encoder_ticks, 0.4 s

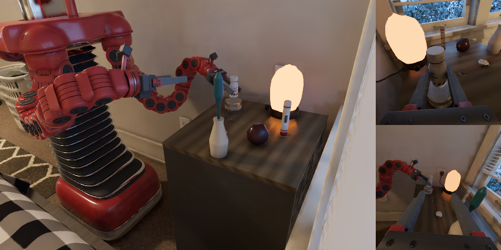R joints 64 29 -28 10 77 -32 120, 649 -87 236, 21 96 -19, 97 -18 14, 60. L joints 35 12 -6 33 41 -35 162, 680 256 86, 90 -31 -31, -33 -94 0, 33. Torso joints 300. Camera 1100 -645 468, -53 70 -48, 82 57 -6
2780,2374,1731,2164,2921,1683,3409,60,2444,2179,1979,2420,2514,1652,3895,33,300

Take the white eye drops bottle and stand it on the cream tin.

2780,2374,1731,2164,2921,1683,3409,60,2438,2176,1984,2422,2507,1655,3898,23,300
